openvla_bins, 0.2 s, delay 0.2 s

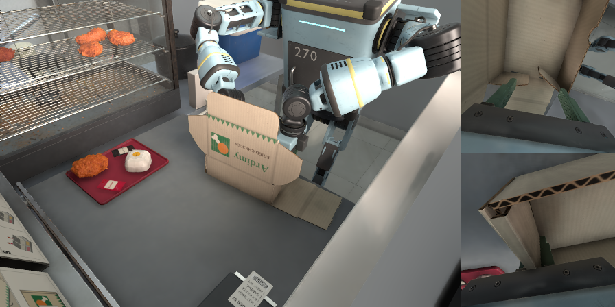R -49 25 959, -23 92 33, 83 36 -43, 10. L 164 33 849, -1 77 63, 56 -52 64, 85. Base. Camera 630, 3 -79 -61

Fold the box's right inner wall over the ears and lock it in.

128 128 128 129 128 129 19 129 116 119 128 127 127 208 128 128 128
